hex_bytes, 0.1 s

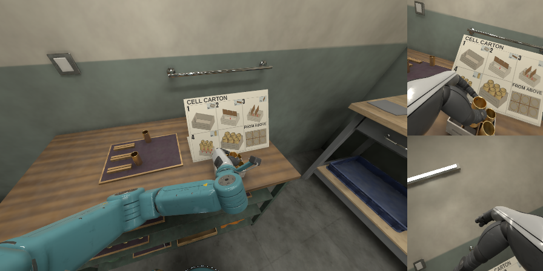R 47 -46 270, -84 26 47, 37 -34 86, 96, tips 15 -12 123, 21 106 124, 4 106 125. L 111 411 338, 59 58 57, 70 0 -72, 16, tips 15 -25 124, 15 -67 125, 7 -45 63. Base. Camera 545, 0 67 74, 100 0 0

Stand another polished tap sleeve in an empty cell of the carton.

8008008008008008000008008008008008008008008008007C8800828800800800FD8800800800800800800800800800800800800
